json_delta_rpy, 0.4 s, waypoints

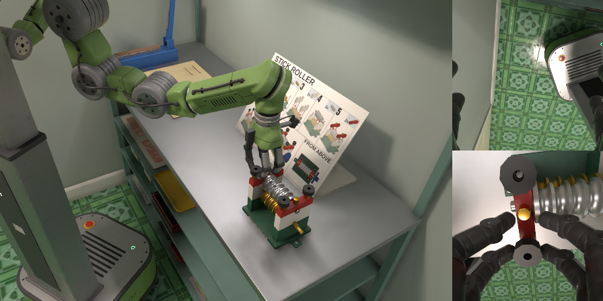R 147 -678 160, 0 0 -100, -57 -82 0, 21, tips 19 -19 147, 18 18 146, -18 19 147, -18 -20 147. L 418 256 161, 0 0 -100, -38 -92 0, 126, tips 18 74 147, 18 -74 147, -18 -74 147, -18 74 147. Base. Camera -535 -936 809, 68 36 -63, 48 -88 2

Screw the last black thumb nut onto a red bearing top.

{"right": {"position": {"x": -1.0, "y": -1.3, "z": 0.3}, "rotation": {"roll": 0.1, "pitch": 0.1, "yaw": -6.5}, "grip": 0.17, "thumb": {"thumb_x": 0.0, "thumb_y": 0.7, "thumb_z": 0.3}, "index": {"index_x": 0.0, "index_y": -0.3, "index_z": -0.1}, "middle": {"middle_x": 0.0, "middle_y": -26.9, "middle_z": -12.0}, "ring": {"ring_x": 0.0, "ring_y": 28.1, "ring_z": -12.0}}, "left": {"position": {"x": -0.1, "y": 0.3, "z": 0.1}}, "base": {"forward": 0.1, "left": 0.0, "turn_left": 0.0}}
